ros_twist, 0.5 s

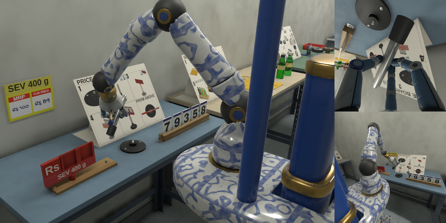R 591 14 157, 42 -55 -72, 90 35 26, 12, tips 0 -26 147, 9 5 143, -3 5 145. Base. Camera -352 843 664, 59 -72 -37, -77 -64 2

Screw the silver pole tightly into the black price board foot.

twist: {linear: {x: -0.039, y: -0.036, z: 0.027}, angular: {x: -0.76, y: -0.28, z: 0.12}}
gripper: {position: 0.000}
thumb: {thumb_x: 0.000, thumb_y: 0.000, thumb_z: 0.000}
index: {index_x: 0.002, index_y: 0.002, index_z: 0.002}
middle: {middle_x: -0.002, middle_y: -0.002, middle_z: 0.002}
cmd_vel: {linear: {x: 0.000, y: 0.000}, angular: {z: 0.000}}
